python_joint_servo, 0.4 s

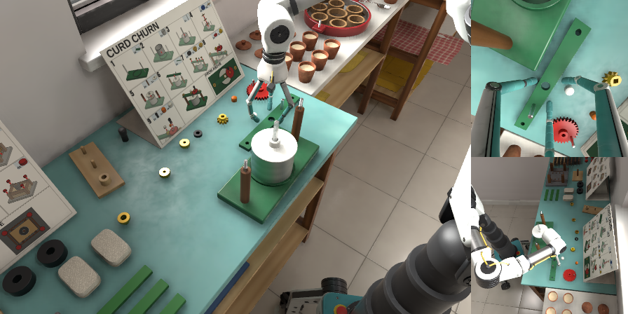R joints 57 86 -79 102 -97 68 -134, 379 -464 821, -1 0 -100, 87 -49 -1, 61, tips 0 -37 199, 32 18 200, -32 18 199. Torso joints 392. Base. Camera 370 333 1556, 9 -64 -76, -99 -14 0
arm.servo_j([0.990, 1.507, -1.379, 1.773, -1.699, 1.187, -2.341])
arm.gripper.move(0.061)
arm.move_thumb(0.000, -0.037, 0.199)
arm.move_index(0.032, 0.018, 0.200)
arm.move_middle(-0.032, 0.018, 0.199)
torso.move(0.392)
base.move(0.000, 0.000, 0.000)

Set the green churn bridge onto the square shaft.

arm.servo_j([0.978, 1.499, -1.386, 1.764, -1.707, 1.166, -2.339])
arm.gripper.move(0.057)
arm.move_thumb(0.000, -0.035, 0.199)
arm.move_index(0.029, 0.016, 0.200)
arm.move_middle(-0.030, 0.017, 0.199)
